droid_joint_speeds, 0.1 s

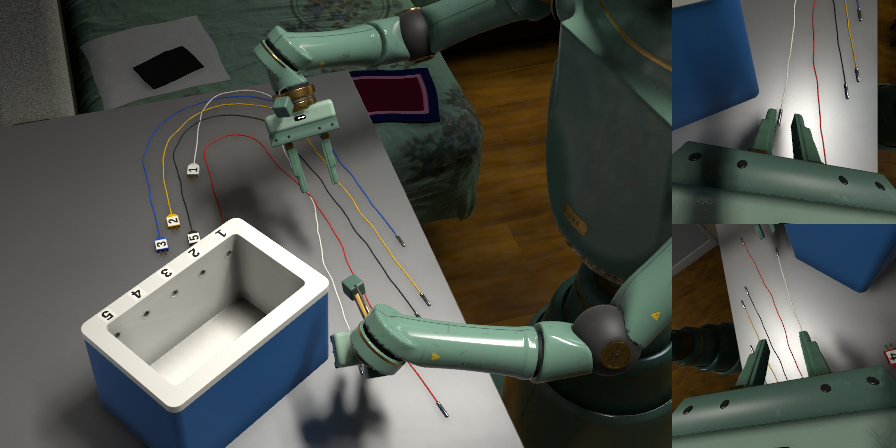R joints 35 40 -16 93 124 -119 173, 474 -253 141, -1 63 -78, 95 -25 -21, 40. L joints 49 6 -32 63 95 -110 140, 529 30 60, -14 -56 -82, -97 23 1, 21. Torso joints 348. Camera 978 896 1302, -30 -64 -71, -91 42 0

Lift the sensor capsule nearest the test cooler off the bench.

[0.00, 0.00, 0.00, 0.00, 0.00, 0.00, 0.00, 0.64, -0.02, -0.08, 0.00, -0.22, -0.16, 0.20, -0.24, 0.82, 0.000]
